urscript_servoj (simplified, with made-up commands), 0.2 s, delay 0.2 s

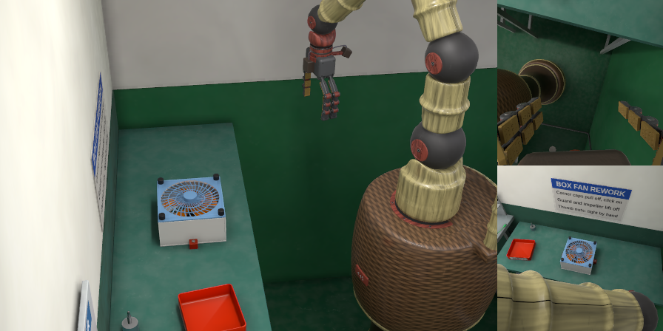R joints 80 2 26 108 0 45 -80, 111 -461 241, 0 0 -100, 0 -100 0, 132. Torso joints 250. Base. Camera 991 1147 1344, -31 -75 -59, -92 38 0
servoj([1.3967, 0.0270, 0.4502, 1.8846, -0.0008, 0.7790, -1.3964])
rq_move(0)
set_torso([0.250])
set_base([0.000, 0.000, 0.0000])

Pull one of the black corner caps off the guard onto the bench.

servoj([1.3971, 0.0117, 0.4507, 1.8983, -0.0009, 0.7769, -1.3968])
set_base([0.027, -0.075, 0.0000])
